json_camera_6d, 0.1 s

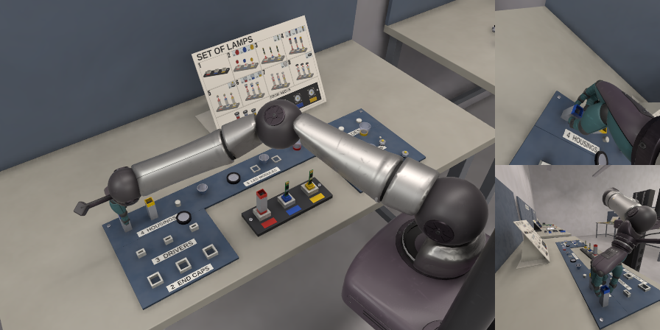R -324 131 1174, 3 71 70, -53 -58 62, 13, tips 15 27 125, 15 68 125, 6 43 74, -10 40 66, -22 39 59. Camera 962, -3 -71 -70
{"arm": {"position": [-0.324, 0.131, 1.174], "rotation": [-0.846, 0.393, -0.359, -0.532, -0.582, 0.616], "gripper": 0.013, "thumb": [0.015, 0.027, 0.125], "index": [0.015, 0.068, 0.125], "middle": [0.006, 0.043, 0.074], "ring": [-0.010, 0.040, 0.066], "little": [-0.022, 0.039, 0.059]}}

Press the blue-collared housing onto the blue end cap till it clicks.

{"arm": {"position": [-0.324, 0.134, 1.177], "rotation": [-0.846, 0.393, -0.360, -0.532, -0.582, 0.614], "gripper": 0.008, "thumb": [0.015, 0.032, 0.125], "index": [0.015, 0.064, 0.125], "middle": [0.006, 0.043, 0.075], "ring": [-0.010, 0.040, 0.065], "little": [-0.022, 0.039, 0.059]}}
